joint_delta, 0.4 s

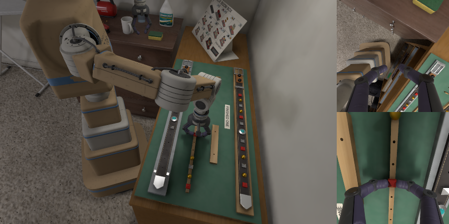R joints 93 47 -120 87 -62 3 -20, 401 -391 20, 0 0 -100, -87 49 0, 13, tips 0 -17 129, 0 13 130. L joints 128 35 -114 130 -69 21 3, 308 235 213, 0 0 -100, 100 1 0, 25, tips 0 21 146, 0 -20 147. Torso joints 513. Base. Camera 102 -813 757, 23 61 -76, 95 -31 4

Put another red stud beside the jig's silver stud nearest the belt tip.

R536530512567462493530487t500503499i500496498 L500500500501500500501499t500500500i500500500 B500500500
